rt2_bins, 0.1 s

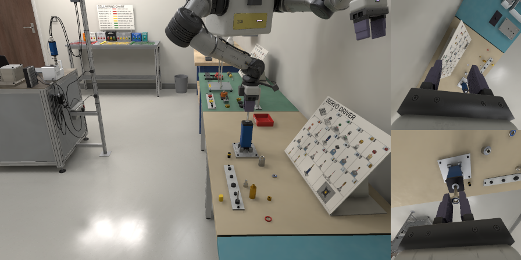R 354 -204 212, 0 0 -100, 87 -50 0, 18. L 713 -76 538, 36 -3 -93, -13 -99 -2, 55. Base. Camera 1199 -976 633, -78 47 -42, 51 86 0

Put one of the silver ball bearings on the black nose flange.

0 128 128 123 128 128 128 254 128 128 128 128 128 128 106 128 128 128
